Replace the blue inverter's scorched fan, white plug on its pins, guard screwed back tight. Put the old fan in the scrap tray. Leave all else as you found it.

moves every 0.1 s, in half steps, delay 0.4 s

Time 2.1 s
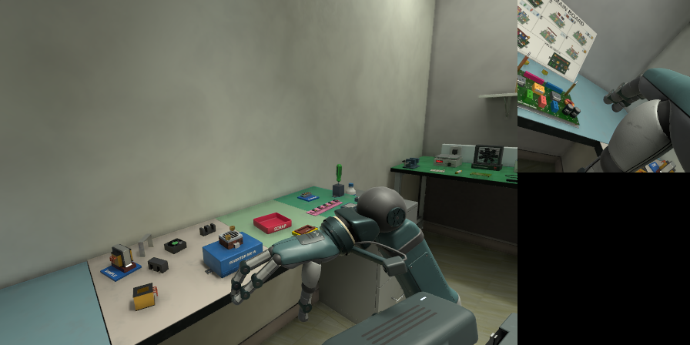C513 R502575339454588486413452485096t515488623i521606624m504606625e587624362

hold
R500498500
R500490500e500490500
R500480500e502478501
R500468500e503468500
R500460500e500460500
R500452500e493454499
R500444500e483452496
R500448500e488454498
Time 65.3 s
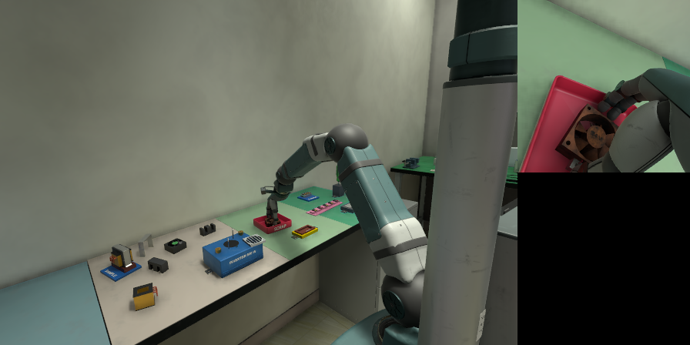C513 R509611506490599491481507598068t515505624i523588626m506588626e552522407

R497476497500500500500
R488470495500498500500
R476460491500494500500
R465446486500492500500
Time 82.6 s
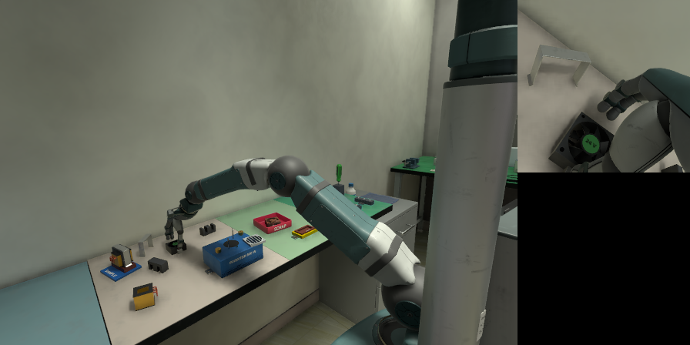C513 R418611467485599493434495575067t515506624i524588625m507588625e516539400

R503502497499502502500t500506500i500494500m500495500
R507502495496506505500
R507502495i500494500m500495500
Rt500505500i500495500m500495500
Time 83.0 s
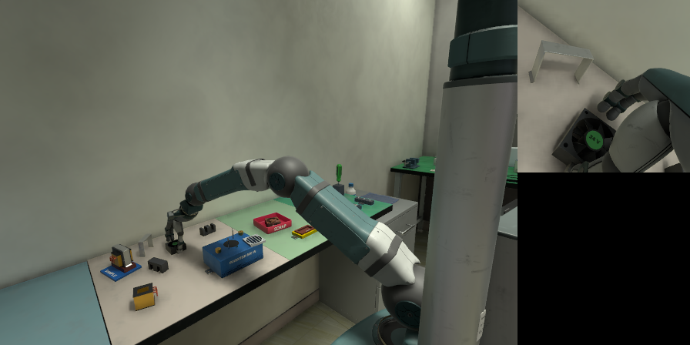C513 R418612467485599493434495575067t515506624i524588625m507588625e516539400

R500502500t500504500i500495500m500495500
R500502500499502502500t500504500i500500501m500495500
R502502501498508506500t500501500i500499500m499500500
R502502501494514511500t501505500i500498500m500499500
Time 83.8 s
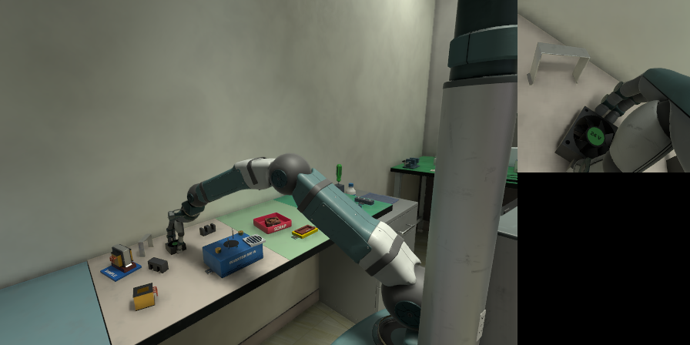C513 R419612466479597491440495580055t515511624i524581625m506581625e517537399

R506506502489528529500
R506508502490524528500t501507499
R506508502491520524500
R504506501493516520500
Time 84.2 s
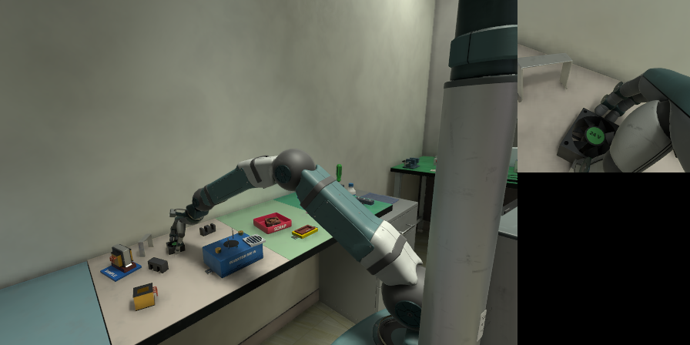C513 R419612466460591487459494591054t515512624i524581626m507581625e519534398

R504506501494512516500
R504506501498508512500
R502504501498504506500
hold
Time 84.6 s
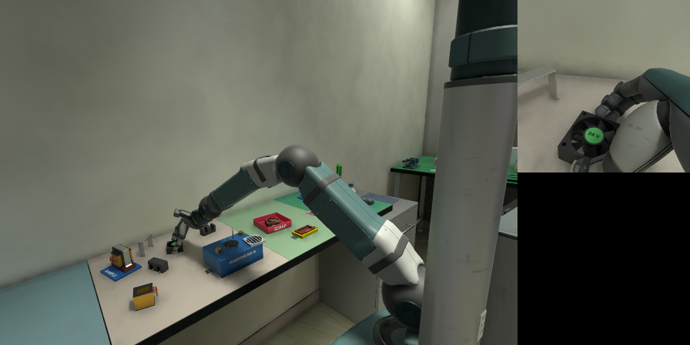C513 R419612466443581489473495596053t515512624i523579625m507580625e521532397

hold
hold
Rt500504500i500499500m500498500
Rt499500500i500501500m500499500
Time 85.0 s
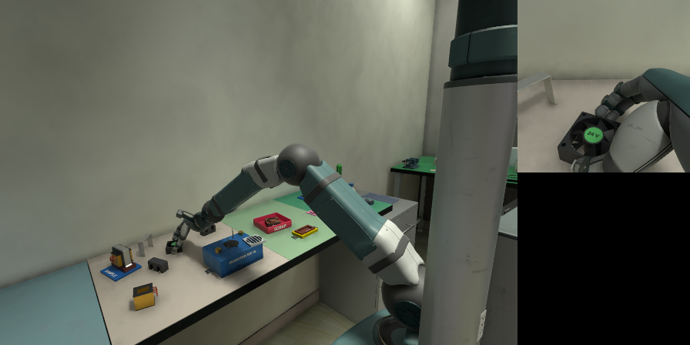C513 R419612466438578489477495597053t516512624i524579625m507581625e521531397

Rt500498500i500502500m500502500
Rt500496500i500504500m500505500
Rt500493500i500508500m500508500
Rt499492500m499506500
Rm499503500
Rt498495500
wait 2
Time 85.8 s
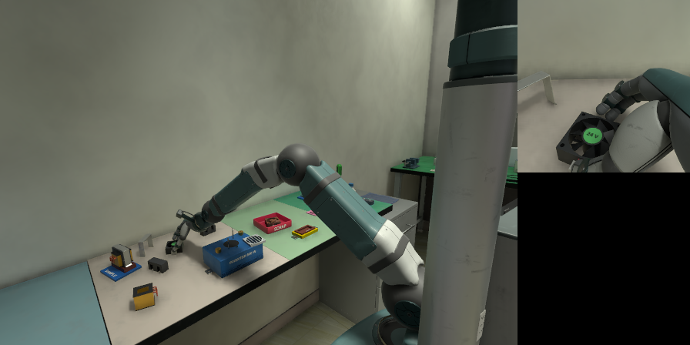C513 R419612466439578489477495597065t517507624i524586625m507588625e521532397

Rt497499500
R502498501
R502494501t497500500
R500490503
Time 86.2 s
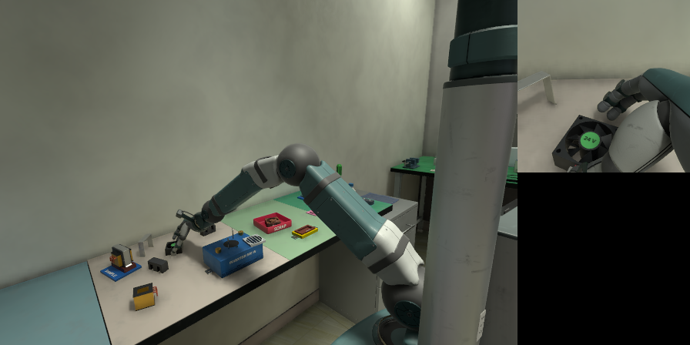C513 R419612466439578489477495597069t516503624i524588625m506588625e521532397

R500486503t498501500
R500482500t500502500
R500484500504496498500t501502500
R498488499511490493500t502502500
R497492500517482486500
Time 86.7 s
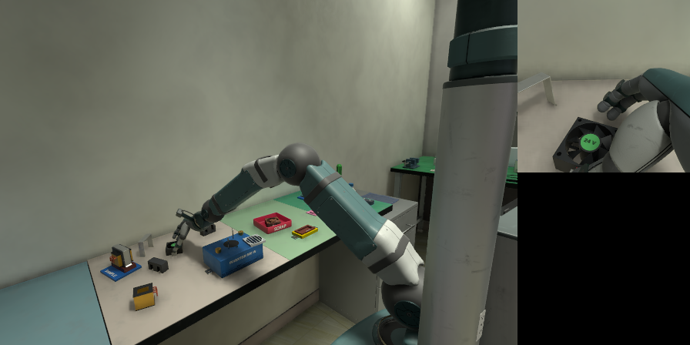C513 R419611466439578489477495597070t514503624i524588625m506588625e522531397

R496492499525474479500
R494492498533468473500
R494490495537462468500
R494490495539458465500
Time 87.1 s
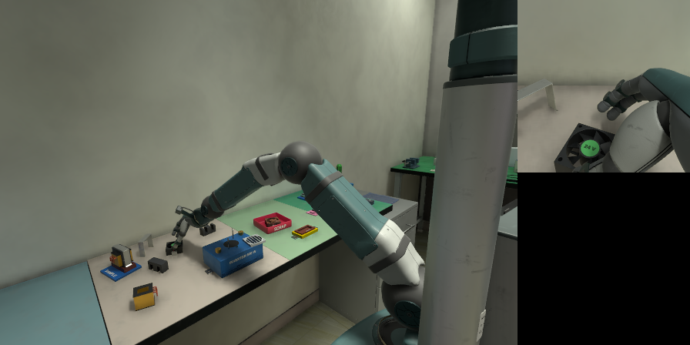C513 R419608466442581490472491596068t514505624i524588625m506588625e522530396

R492490494542456465500
R492492494541456466500
R492496494541456466500
R492498494542456468500
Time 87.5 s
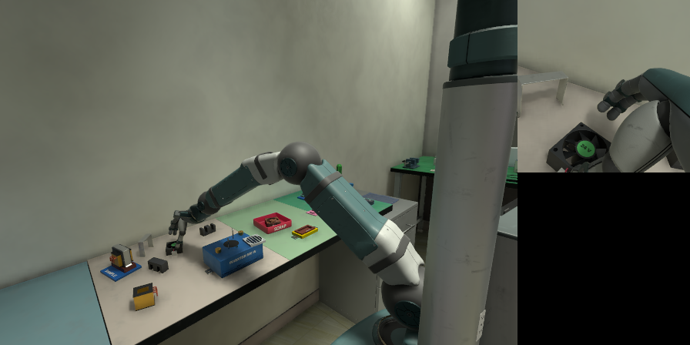C513 R419607466461592499447478582067t515505624i524588625m506588625e522531396

R495504493542454468500
R496506492542454468500
R496508492540456468500
R495510493538458469500
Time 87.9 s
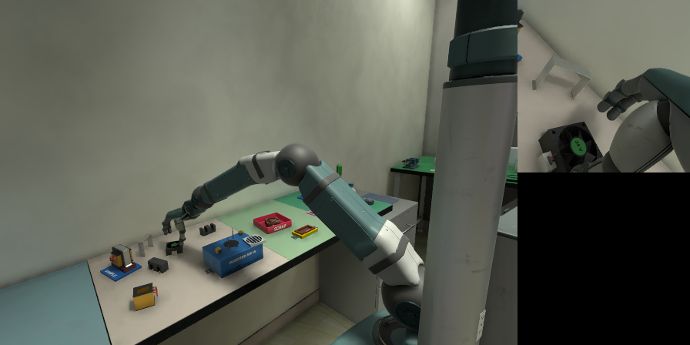C513 R418606466481597518419474553067t515505624i524588625m506588625e520531395

R497510495536460473500
R498510496532464477500
R499508494528470479500
R501506496524474484500
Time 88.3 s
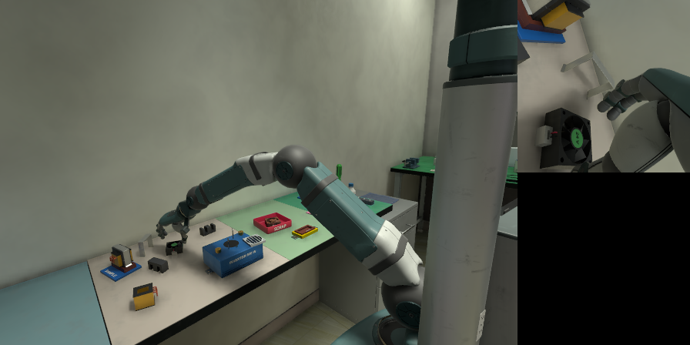C513 R418607465493590542403484517067t515505624i524588625m506588625e518532394

R500506497520478485500
R500510497513484490500
R498518499507492495500
R500520500
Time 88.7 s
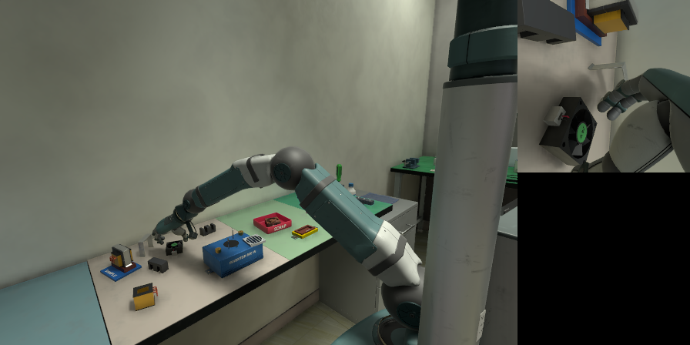C513 R417608465495580560400500491067t515505624i524588625m506588625e518533393

R502518501
R502512501
R500508500
R500504500
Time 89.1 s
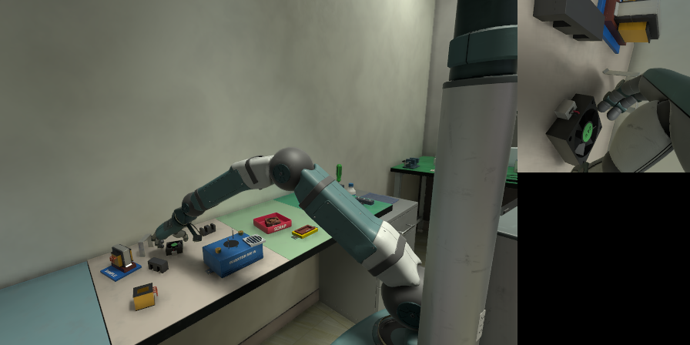C513 R417611465493575566402507482067t515505624i524588625m506588625e517534393

hold
hold
R502502494500498500500t500506500i501494500m500495500
R505502488503498500500
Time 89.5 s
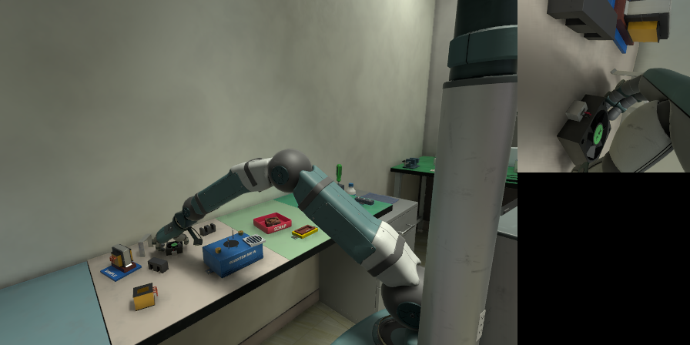C513 R417613465493575566402507482067t515505624i523588625m506588625e516534394

R506502489m500495500
Rt500505500i500494500m500495500
Rt500504500i500494500m500495500
R500500500498500499500t500504500m500495500
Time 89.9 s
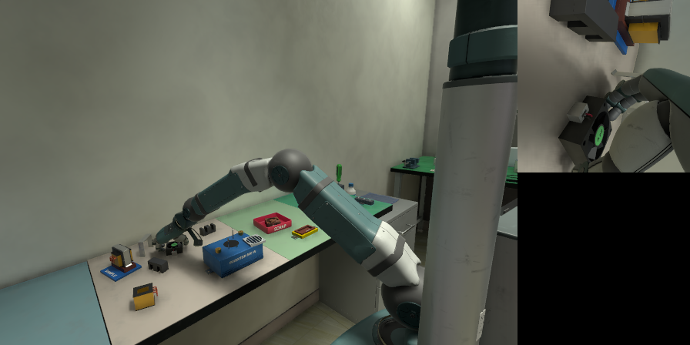C513 R418613464493574567402507482060t515509624i523584625m506585625e517533393

R499500502491504498500t500500501i501500500m500500501
R499500504484512497500t500505500i500499500m500499500
R498500506474520497500t501508499i500499500m500498499
R496500507467526496500t501508499
